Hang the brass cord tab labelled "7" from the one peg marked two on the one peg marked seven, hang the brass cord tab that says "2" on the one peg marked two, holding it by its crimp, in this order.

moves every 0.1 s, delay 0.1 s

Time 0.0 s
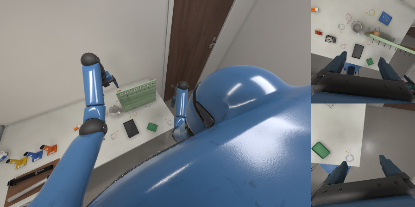C556 R548689374498600508572496569094e540651293 L428631361501600510580493559094e439604283

hold
B501500497
B502499488
R500500500 L500500500 B504498476
B506497465
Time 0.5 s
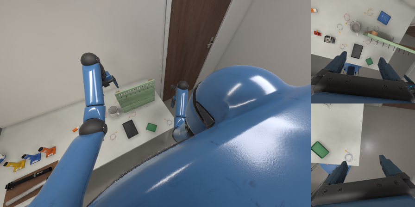C556 R548689375498600508572496569094e539651294 L428631361502600510580493559094e439604282

B508496455
B509495446
B511494438
B512493432
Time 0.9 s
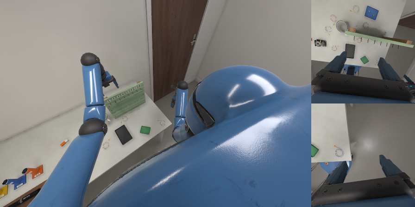C556 R548689374498600508572496569094e538651293 L428632361502600510580493559094e438604280

B512493428
B512493426
B513493425
B513493426
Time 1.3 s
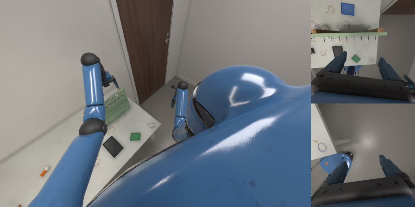C556 R548689374498600508572496569094e538651293 L428632361501600509580493559094e438604280

B512494430
B511494435
B510495442
B509496450
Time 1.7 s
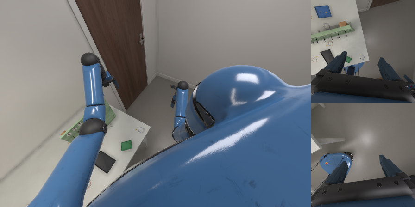C556 R548689374498600508572496569094e538651293 L428632361501600509580493559094e438604280

B507496459
B505497470
B503499482
hold
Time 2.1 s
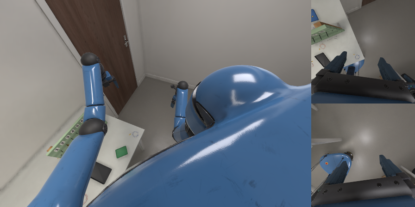C556 R548689374497600508572496569094e539651293 L427632361501600509580493559094e439604282

hold
hold
hold
hold
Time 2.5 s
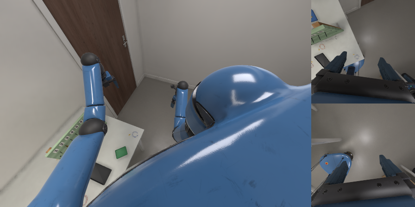C556 R548689375498600508572496569094e540651294 L428631361501600510580493559094e440604283

hold
L498503499502499501500
L495507496504499502460
L490512490507498504460
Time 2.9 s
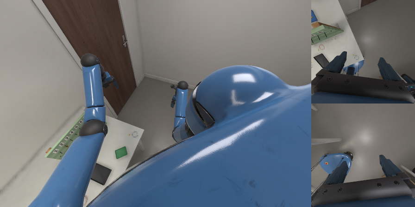C556 R548689374498600508572496569094e539651293 L427633360500599512580493560094e439606282

L486517485510497505460
L483522478511495507500
L481525472511494509500
L481525467510493509460
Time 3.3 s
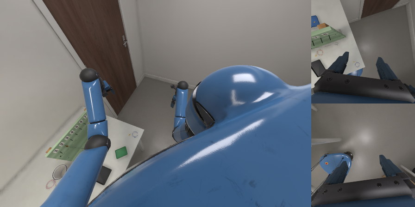C556 R548689374498600508572496569094e540651293 L420641353490596526577491563076e440621272

L480524464509493508460
L480523462507494508461
L480522460505494507500
L480521459503493506500
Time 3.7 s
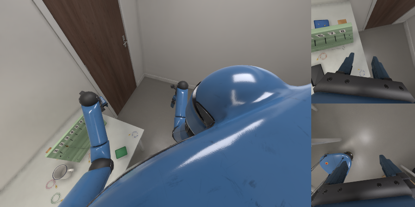C556 R548689374498600508572496569094e540651293 L411652336475590537572491569046e442639251

L481520458502493506500
L482519457501494505500
L482517457501494505500
L483516456501493505500
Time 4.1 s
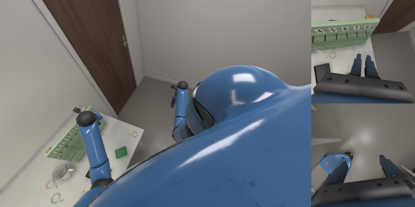C556 R548689374498600508572496569094e540651293 L403660317465586537565494576015e444649232

L484516455500492505500
L483516454500492505500
L483515455501491506500
L481514455501490509500
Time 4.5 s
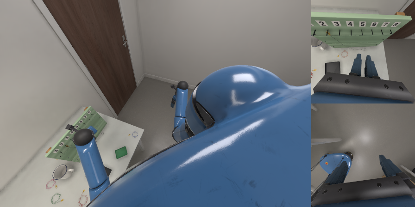C556 R548689374498600508572496569094e540651293 L395667297454582533556498583015e449653214

L478514457502490511500
L473514463505489514500
L468513472506490516500
L469512489506493513500
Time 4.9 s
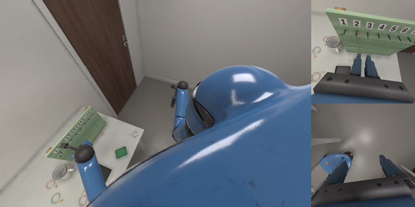C556 R548689375498600508572496569094e540651293 L384674280435570528542502591015e456654196

L473510503505496508500
L481506507503498503500
L489504505
L495502503
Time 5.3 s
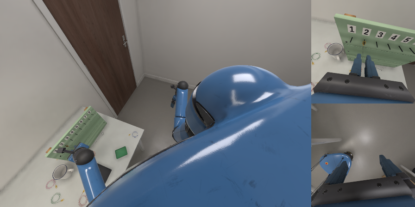C556 R548689374498600508572496569094e540651293 L374678279427562529536500593015e458654195

hold
hold
hold
L497500501
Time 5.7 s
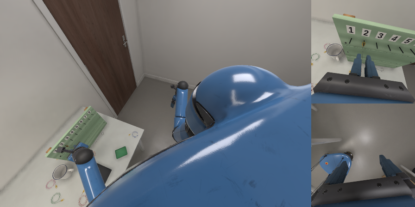C556 R548689375498600508572496569094e540651293 L373678280427562529536500593015e457654196

L494502501
L489503502
L485504503
L485503503
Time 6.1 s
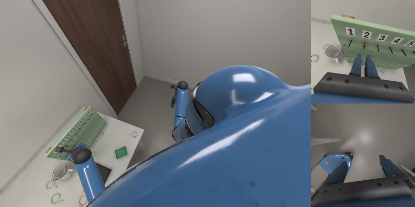C556 R548689374498600508572496569094e540651293 L369679281427562529536500593015e457654197

L488503503
L491503502
L495501502
L498500501
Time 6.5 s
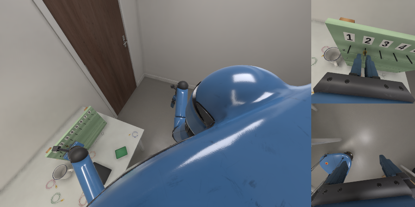C556 R548689374498600508572496569094e540651293 L364680282427562529536500593015e454654201

hold
hold
L500500499500500500497
hold
L500500500
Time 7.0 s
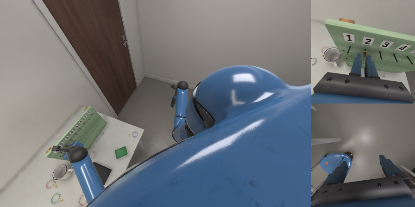C556 R548689374498600508572496569094e540651293 L364680282427562529537500593015e454654201

hold
L500500500500500500497
hold
L500500500500500500497
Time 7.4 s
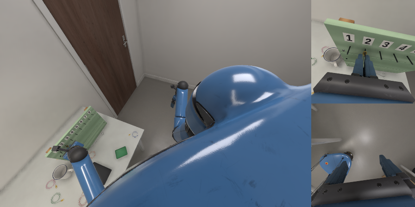C556 R548689374498600508572496569094e540651293 L364680282427562529537500593009e454654201

hold
L500500500500500500497
hold
hold
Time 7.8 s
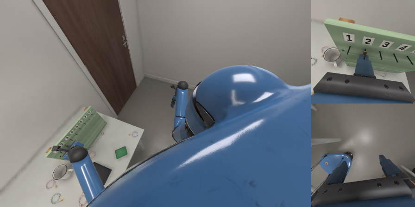C556 R548689374498600508572496569094e540651293 L364680282427562529536500593002e454654202

L504498499500500500507
L508497497
L510496496
L513495498
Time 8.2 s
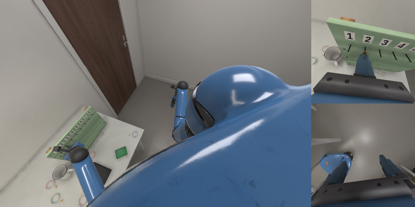C556 R548689374498600508572496569094e540651293 L366680281427562529536500593002e455654200

L517496506
L520497516
L519498531
L518499543
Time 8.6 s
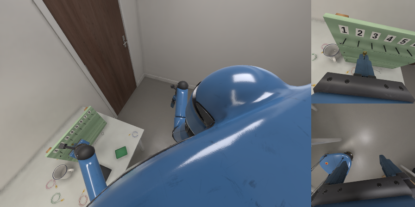C556 R548689375498600508572496569094e539651294 L374678286427562528536500593003e455654199

L518500548
L519500549
L519499549
L518499547
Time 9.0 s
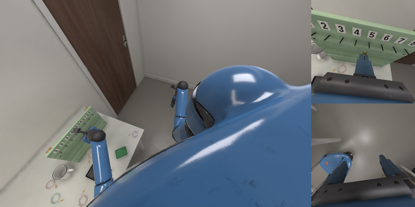C556 R548689374498600508572496569094e540651293 L382678307426562528536500593003e450654213

L514500540
L509501533
L504501523
L500501513
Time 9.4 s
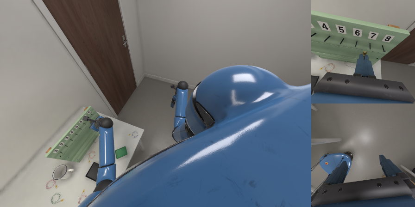C556 R548689374498600508572496569094e539651293 L388678324427562528536500593003e447650229

L499500505
hold
hold
hold
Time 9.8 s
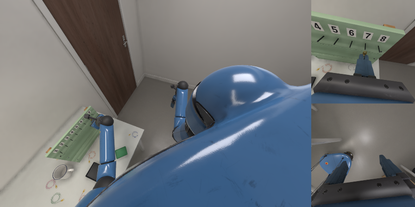C556 R548689374498600508572496569094e540651293 L388679327427562529537500593003e447649232

hold
hold
hold
L500500500
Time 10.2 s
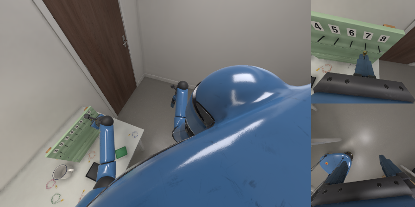C556 R548689374498600508572496569094e540651293 L388679326427562529537500593003e447649232

hold
hold
hold
L498500501
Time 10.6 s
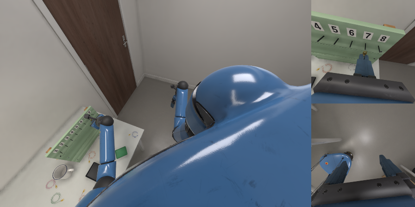C556 R548689374498600508572496569094e540651293 L388679327427562529537500593003e447649232

L495501502
L494502502
L495502502
L494501503
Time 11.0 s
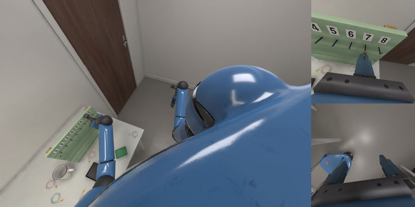C556 R548689374498600508572496569094e540651293 L386679327427562528536500593003e446649233

L493501503
L493502502
L494503502
hold
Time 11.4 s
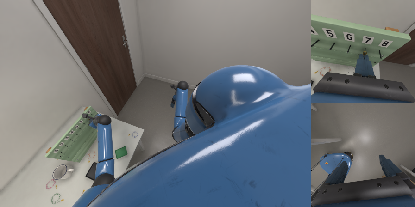C556 R548689374498600508572496569094e540651293 L382680329427562528536500593003e445648234

hold
hold
hold
L500500500500500500515
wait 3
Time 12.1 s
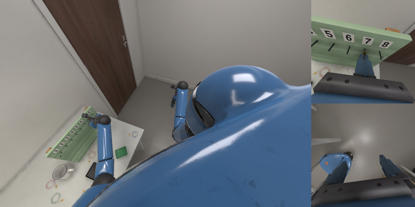C556 R548689374498600508572496569094e540651293 L382680329427562529536500593003e445648235

hold
hold
hold
hold
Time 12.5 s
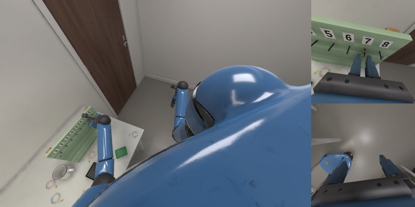C556 R548689374498600508572496569094e540651293 L382681329427562529536500593018e445648235

L504497498
L509495496
L516492494501500499500
L523488491502499497497
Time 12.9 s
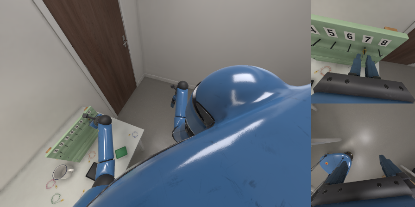C556 R548689374498600508572496569094e540651293 L385679328427562529537500593018e446649234

L531487489506498490500
L536489489509496483500
L538495491509493479500
L537502493507491478500
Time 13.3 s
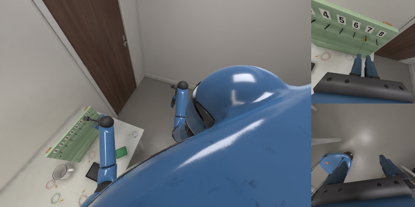C556 R548689375498600508572496569094e539651293 L399674323438571533531484594015e448651228

L535510496506491477500
L534517499505491476500
L534523500504491476500
L534526501503491475500
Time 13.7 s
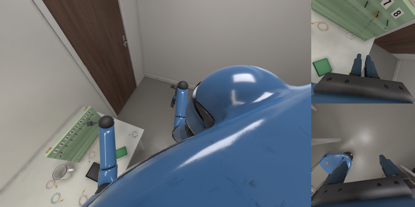C556 R548689374498600508572496569094e540651293 L415679322461586533509468594015e449651227

L533528501503491475500
L532529502503492475500
L531530501502492475500
L529530501502492475500
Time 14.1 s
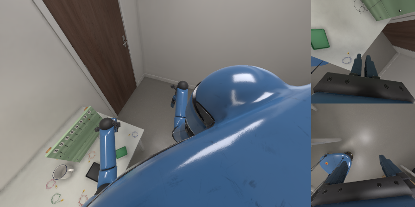C556 R548689374498600508572496569094e540651293 L430692322491594533484466592015e449651226

L527530501502492476500
L525529501501491476500
L522529501500491475500
L518529502500490476500
